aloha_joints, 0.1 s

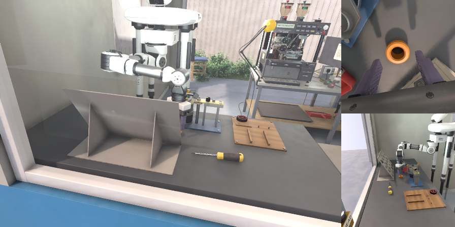R joints 26 98 -91 108 -83 87 121, 660 228 61, 0 0 -100, 62 78 0, 58. Torso joints 624. Base. Camera 1499 366 517, -89 -18 -43, -22 97 4
[0.450, 1.703, -1.588, 1.889, -1.451, 1.512, 2.108, 0.52, 0.624, 0.000, 0.000, 0.000]

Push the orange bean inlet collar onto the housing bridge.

[0.449, 1.699, -1.593, 1.891, -1.458, 1.506, 2.110, 0.52, 0.624, 0.000, 0.000, 0.000]
